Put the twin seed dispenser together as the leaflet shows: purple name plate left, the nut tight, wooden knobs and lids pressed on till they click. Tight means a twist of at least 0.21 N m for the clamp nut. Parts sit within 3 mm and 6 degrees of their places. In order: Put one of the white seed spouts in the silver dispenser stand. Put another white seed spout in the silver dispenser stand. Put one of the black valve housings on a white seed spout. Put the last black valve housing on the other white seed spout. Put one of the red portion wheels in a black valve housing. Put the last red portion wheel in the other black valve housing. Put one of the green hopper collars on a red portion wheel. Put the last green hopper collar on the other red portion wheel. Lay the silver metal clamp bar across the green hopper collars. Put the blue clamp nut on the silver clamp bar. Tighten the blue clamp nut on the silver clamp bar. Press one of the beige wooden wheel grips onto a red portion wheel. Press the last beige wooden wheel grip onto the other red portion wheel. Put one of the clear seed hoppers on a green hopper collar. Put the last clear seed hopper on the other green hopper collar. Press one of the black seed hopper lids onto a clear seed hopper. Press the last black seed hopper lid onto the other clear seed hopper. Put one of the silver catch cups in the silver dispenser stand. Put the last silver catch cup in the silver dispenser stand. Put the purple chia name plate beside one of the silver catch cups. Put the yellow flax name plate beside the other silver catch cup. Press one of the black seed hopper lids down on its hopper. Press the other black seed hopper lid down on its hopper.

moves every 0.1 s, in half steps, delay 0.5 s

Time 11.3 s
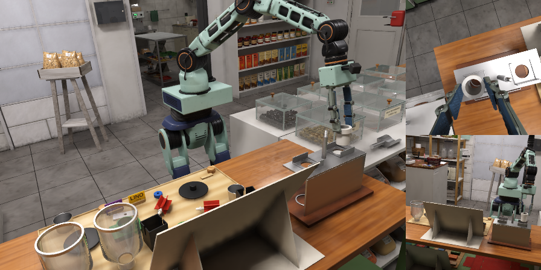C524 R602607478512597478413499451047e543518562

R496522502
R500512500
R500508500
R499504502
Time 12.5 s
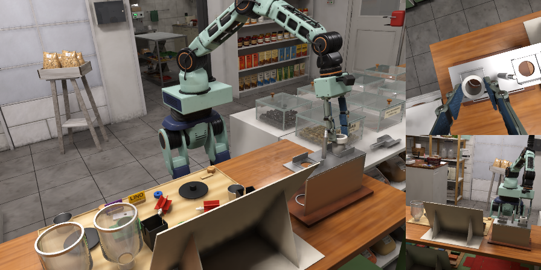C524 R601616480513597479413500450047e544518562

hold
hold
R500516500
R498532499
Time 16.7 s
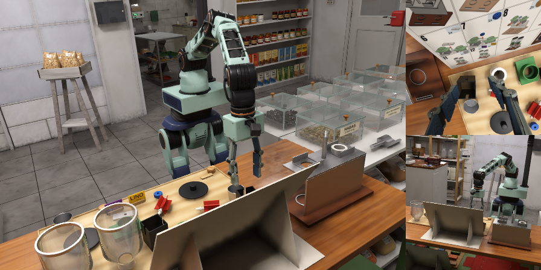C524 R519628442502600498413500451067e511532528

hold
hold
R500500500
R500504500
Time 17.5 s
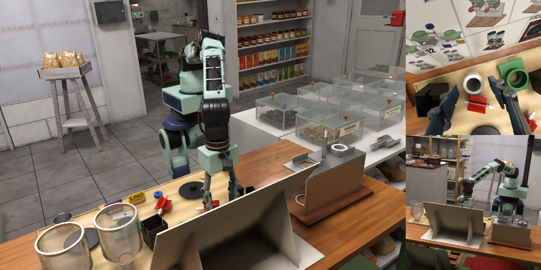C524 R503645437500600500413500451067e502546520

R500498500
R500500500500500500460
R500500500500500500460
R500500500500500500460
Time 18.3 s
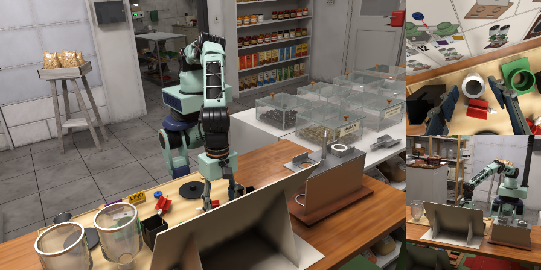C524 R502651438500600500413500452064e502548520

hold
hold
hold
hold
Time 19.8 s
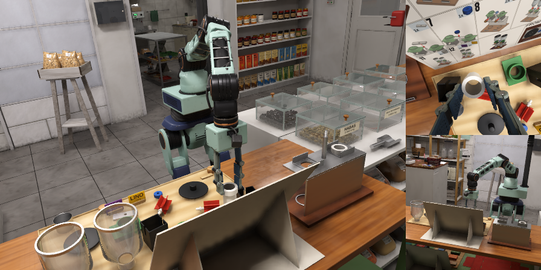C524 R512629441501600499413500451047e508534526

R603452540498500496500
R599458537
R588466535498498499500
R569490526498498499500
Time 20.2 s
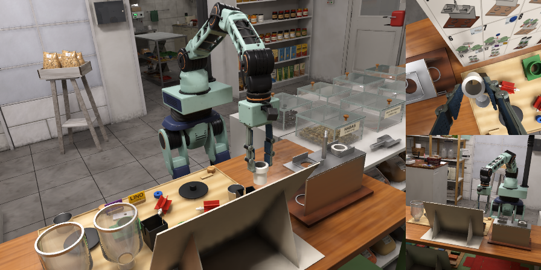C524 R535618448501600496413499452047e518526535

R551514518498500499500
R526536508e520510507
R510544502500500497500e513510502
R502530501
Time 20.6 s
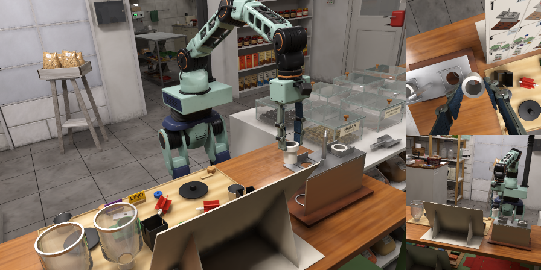C524 R559607457503600494413500452047e527521543

R498510499
hold
hold
R501506498
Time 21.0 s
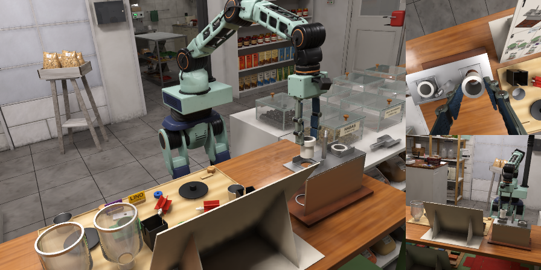C524 R570609462503600493413499451047e532523545

R501510498
R501510498500500503500
R500508500
R499506502500500500500
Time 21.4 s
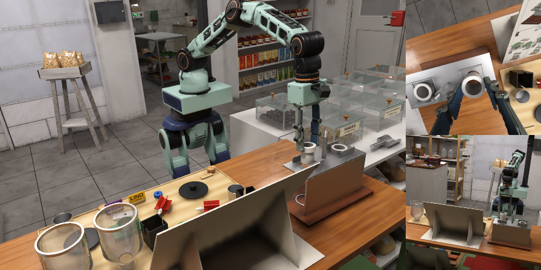C524 R570613462504600493413500451047e533524545

R498504503
R499504502
R502506501503500502500
R503508495511500505500
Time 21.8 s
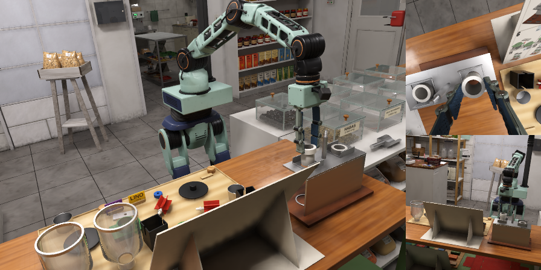C524 R570614461504600493413500451047e533525545

R505510493514500508500
R503508495511500505500
R501502498503500502500
hold
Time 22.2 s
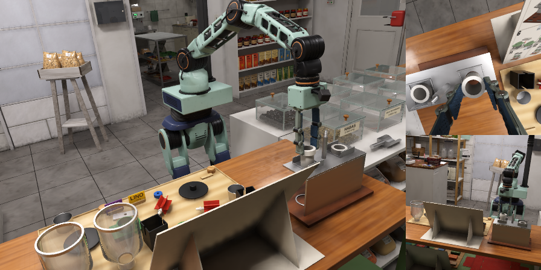C524 R570616462504600493413500451047e533525545

hold
R500516500
R501532498
R503538500
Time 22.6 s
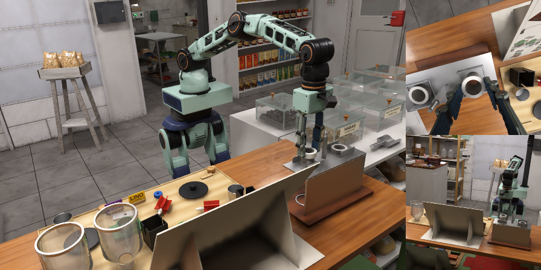C524 R571617460499600501413500451047e534535538

R501534498
R500520500
R500506500
hold
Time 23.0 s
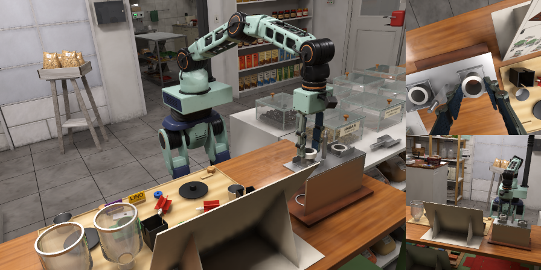C524 R571618460499600501413499451047e534536538

hold
R500502500500500500510
R500502500500500500509
hold
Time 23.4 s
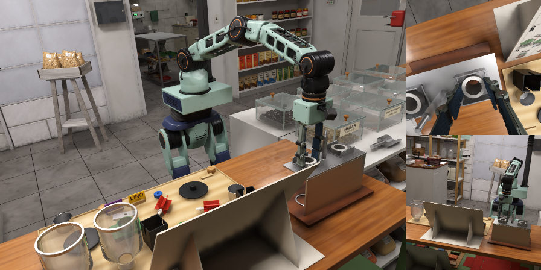C524 R571625460499600501413500451047e534538538

hold
hold
hold
R498466499
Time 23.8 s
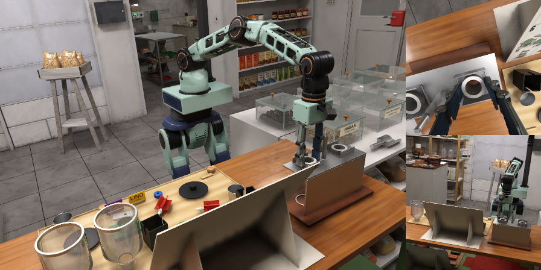C524 R571625460499600501413500451055e534538538

R491436499500504500519
R469438495498512499500
R445466491500520500500
R415488482500534500500
R391506478501544498500
R377512477501548498500
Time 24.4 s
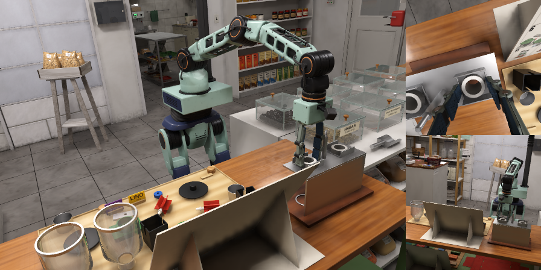C524 R571623460499600501413500451057e534538538

R372514477500548500500e465480490
R380512477499546502500
R386512479499546502500
R408510482500536500500
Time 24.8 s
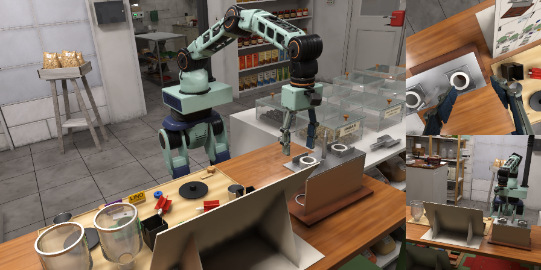C524 R560614458499600500406499466076e529529539

R435506489500524500500
R467504494499512502500
R491500499
hold
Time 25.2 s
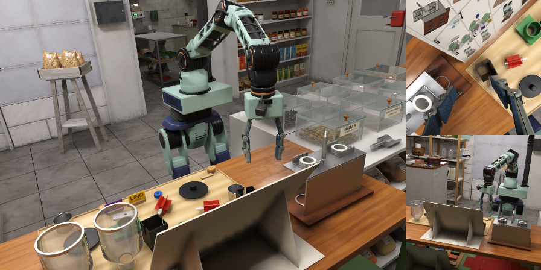C524 R533617453500600501400500502076e521524537

hold
B500499500
B502495500
B505487501
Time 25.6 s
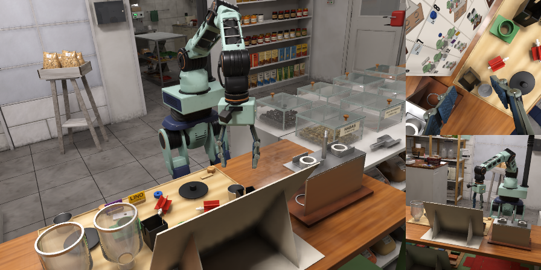C524 R518618450501600500402500522076e515524534

B508479502
B510474502
B511474501
B509478501
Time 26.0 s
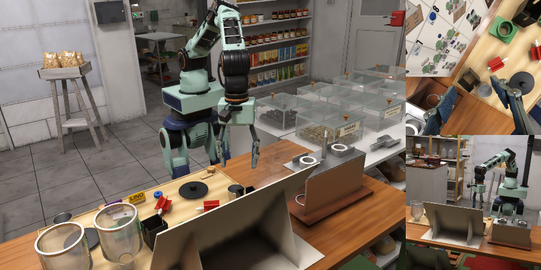C524 R517618450500600500402500522076e516524534

B506486501
hold
hold
hold
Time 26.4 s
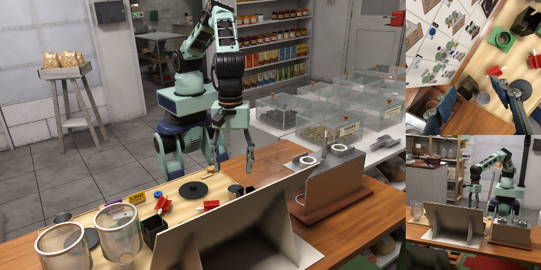C524 R512618442500600500402500521076e511524528

hold
hold
hold
R496502499500502500500
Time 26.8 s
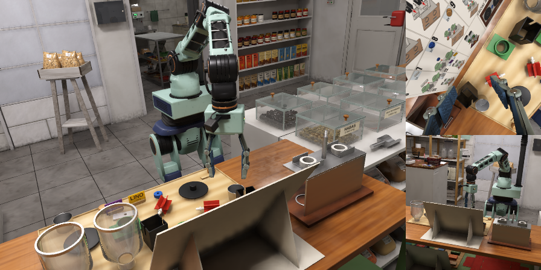C524 R509618438500600500402500521076e506524522

R467510494500512500500
R436518487500524500500
R408526481500536500500
R395532479500542500500
R387534479500544500500
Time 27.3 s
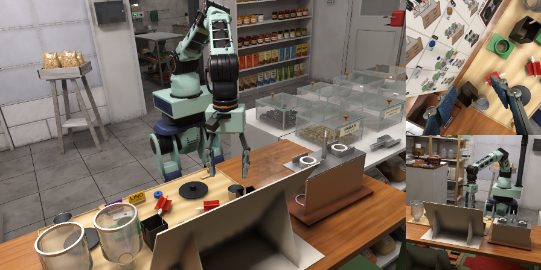C524 R509618438500600500402500521076e507524522

R383534479498544499500
R386532478498544499500
R390532479500542500500
R407536483500536500500
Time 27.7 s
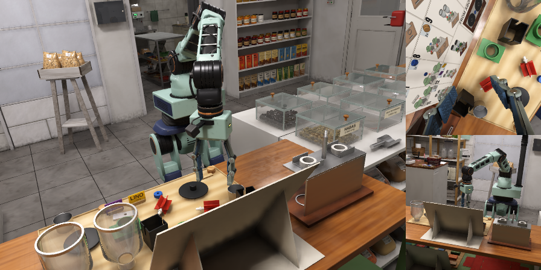C524 R496622435500600500407500538076e502526519

R427538485499528502500
R458542490499516502500
R485544497497506500500
R496530499
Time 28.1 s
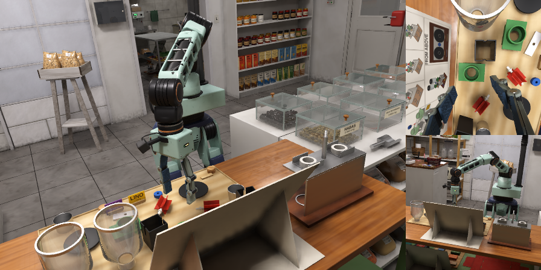C524 R471629430500600500425500567076e490533512

R500510500
R501500498500500500500
hold
R500500500
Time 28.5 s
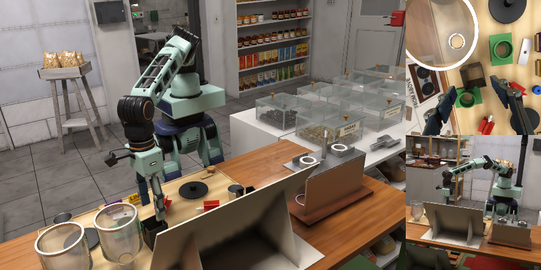C524 R455638427500600501441500581076e480543507

R500502500
R500518500500502500500
R498538499
R498544499e505528493
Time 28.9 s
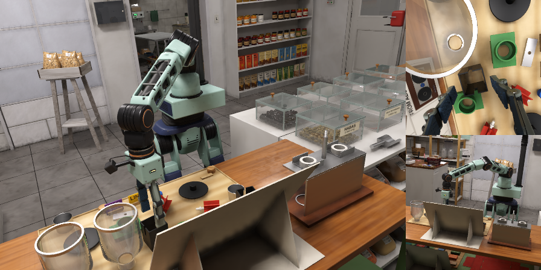C524 R455642427500600500442500581076e480544506

R500538500
R503520500
R500506500
hold
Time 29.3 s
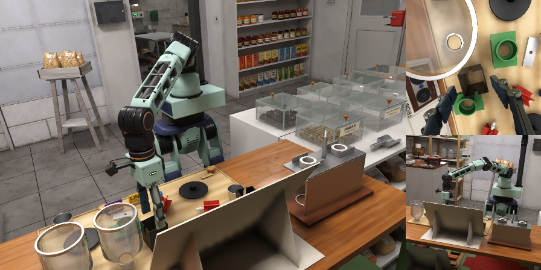C524 R455644427500600500443500582076e480545506

R500500500500500500460
R500500500500500500460
R500500500500500500460
R500500500500500500460
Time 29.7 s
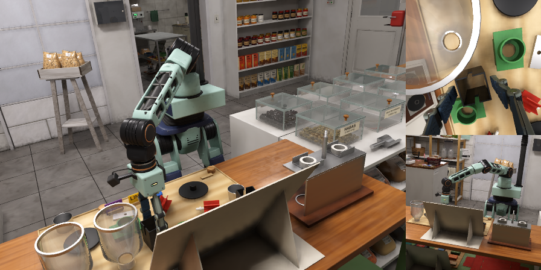C524 R454651427500600500443500582076e480550505

R500500500500500500460
R500500500500500500490
R500500500500500500490
R500500500500500500490
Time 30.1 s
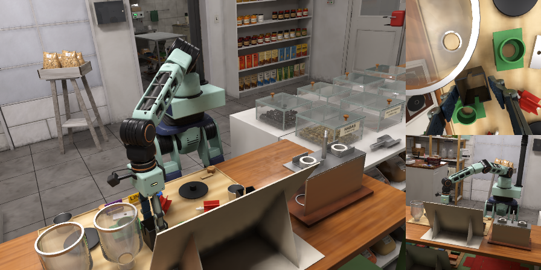C524 R454651427500600500443500582061e480550505

hold
hold
hold
hold
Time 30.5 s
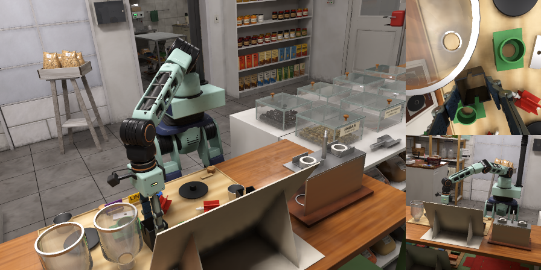C524 R454651427500600500443500582056e480550505

R500464500
R503424502
R514392508499496502500
R525382513499492502500
R547380521502488501500
R562392529502482501500
R584406537502476501500
R598424542502474501500
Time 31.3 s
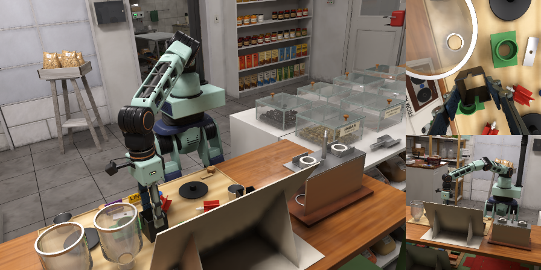C524 R455640427500600500442500582056e481545506

R605440545500470500500e557444555
R609450547500468500500
R612454550502468501500
R616454550502468501500
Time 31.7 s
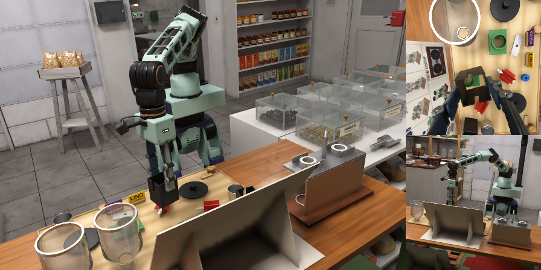C524 R466615432499600498433501574056e488527514

R617458549500468500500
R614462546500468500500
R618466544500466500500
R621468544500464500500
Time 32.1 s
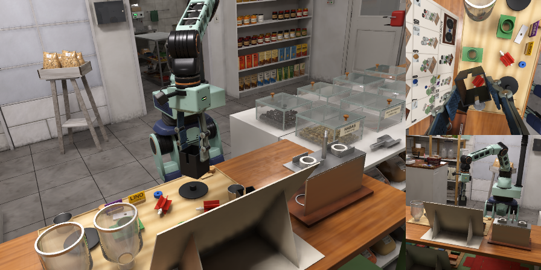C524 R490602442499600497418501557056e500513528

R624474543500464500500
R624478539498466499500
R624484536498466499500
R625488534498464499500e540516516
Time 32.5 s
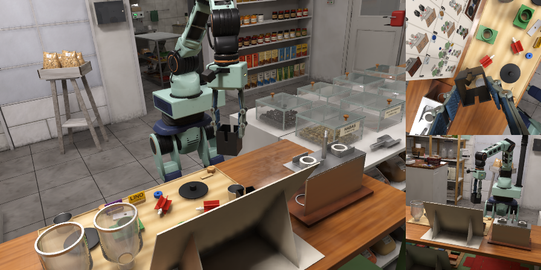C524 R515593453499600497406500535056e508505540

R625492534498464499500
R628494534498462499500
R627496531498462499500
R627502531498464499500
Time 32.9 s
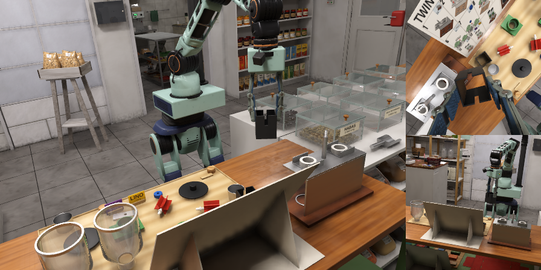C524 R542588463500600495400500509056e514503548

R620516528498466499500
R611532527498468499500
R584560520500476497500
R555580512500484497500
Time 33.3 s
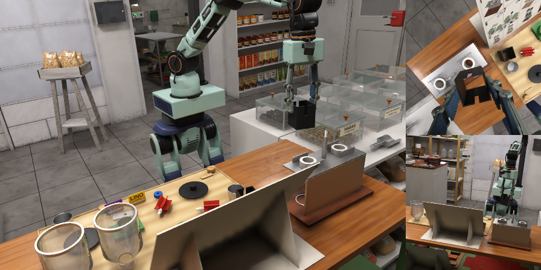C524 R570586470501600494402500480056e523508550

R528580505500490497500
R510562500
R501534498
hold
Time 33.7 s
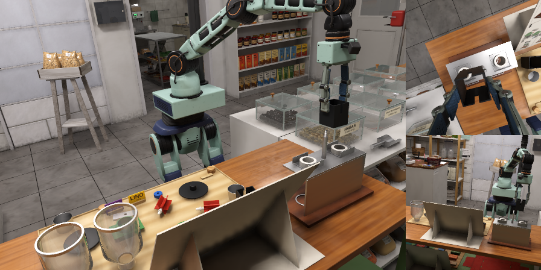C524 R596591477502600494410499456056e534520547

hold
hold
R499508502
R499516504
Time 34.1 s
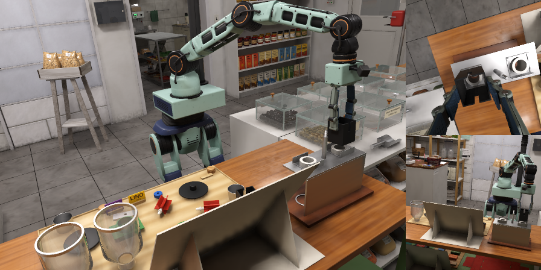C524 R601606478504600494413500451056e538527546

R500514503
R499506502
R499504502
R499504502
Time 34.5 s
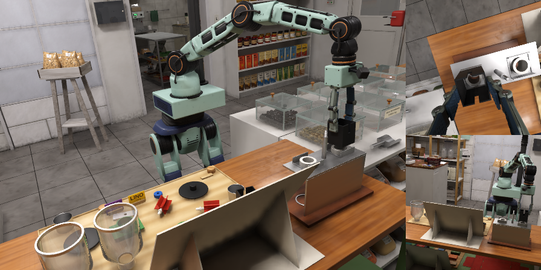C524 R601607478504600494413500451056e538527546

R499504502502500501500
R500504500
R502508497507500505500
R503510495513500506500
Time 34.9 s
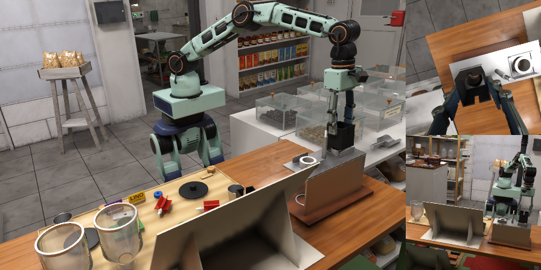C524 R601609479504600494413500451056e539527547

hold
hold
hold
hold
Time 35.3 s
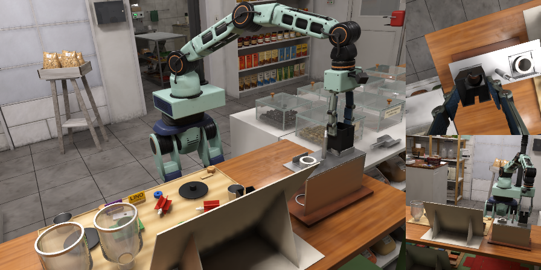C524 R601610479503600495413500451056e539528546

hold
R500502500502500501500
R498506499504500498500
R495512497507500493500
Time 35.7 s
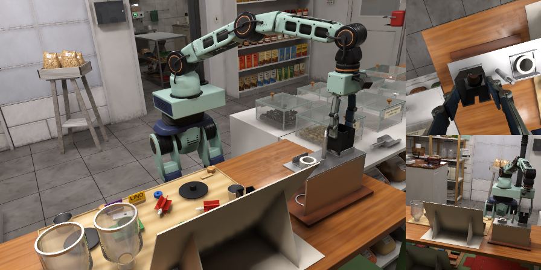C524 R601611478501600500413501451056e540536541

R493512495507500490500
R495508497505500493500
R498506499
R498504499
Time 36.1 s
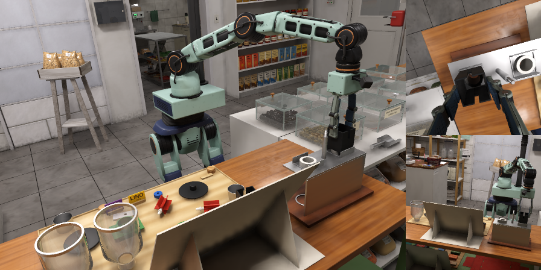C524 R601612478501600500413501451056e540536541

R497502500499500502500
R500502500497500505500
R502504501496500509500
R503504502496500509500
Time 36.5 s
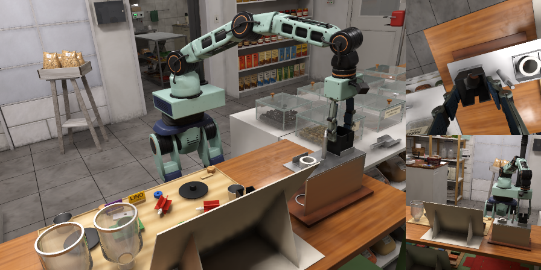C524 R600614477506600504413507451056e538535539

R502504501497500508500
hold
hold
R497504500500500500510
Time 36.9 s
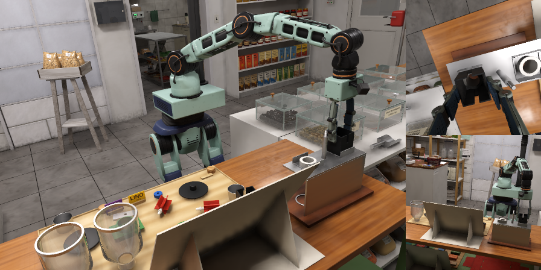C524 R601615477504600503413505451056e538535539

hold
hold
hold
hold
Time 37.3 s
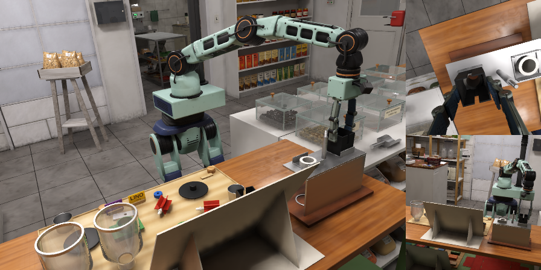C524 R601615477500600501413500451056e540539540

hold
R500466500
R500430500
R491418499
R480428498500502500509
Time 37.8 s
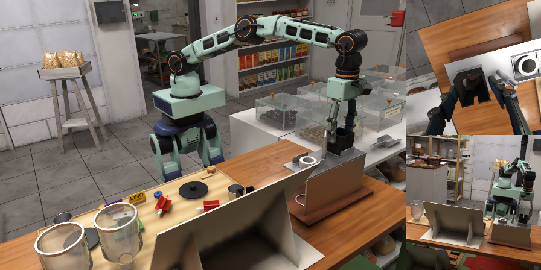C524 R601615478500600501413500451067e540538540

R460452491500504500500
R436484489502504501500
R413512485502506501500e469428530
R395530482500508500500
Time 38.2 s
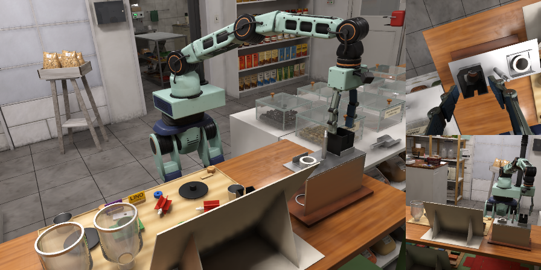C524 R601606477500600501413500451067e539537540

R386538481500508500500
R383540479499508502500
R385544475499510502500
R389548473499510502500
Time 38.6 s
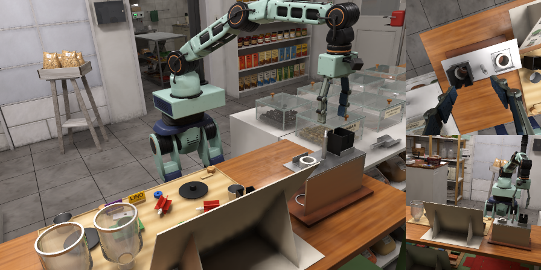C524 R590598475500600501412500453076e535527541

R394556467500510500500
R399564463500510500500
R407570459499512502500
R412574455499512502500
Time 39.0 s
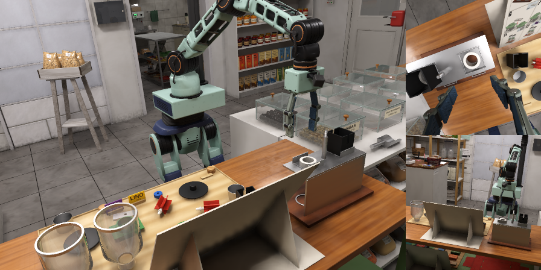C524 R565607471500600501409500459075e526513545

R424570456499510502500
R437564465499508502500
R462560478499506502500
R484552491
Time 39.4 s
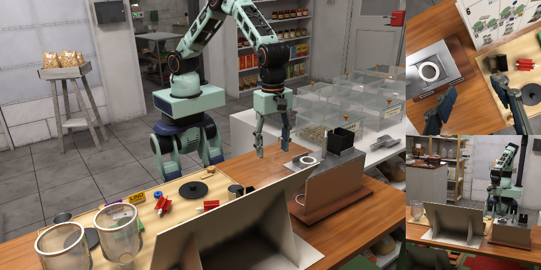C524 R542620463501600500406501467075e518512540

R497530498
R500508500498500499500
hold
R500500500
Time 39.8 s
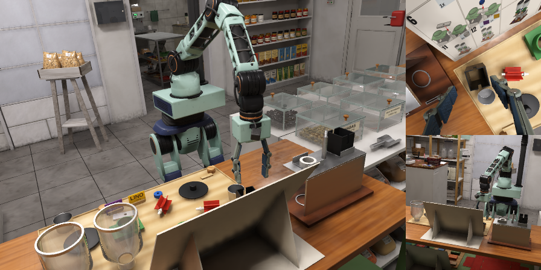C524 R526635455500600501404500474075e514519530

R499504502
R497522508500498500500e510510497
R495542511500496500500
R497550508
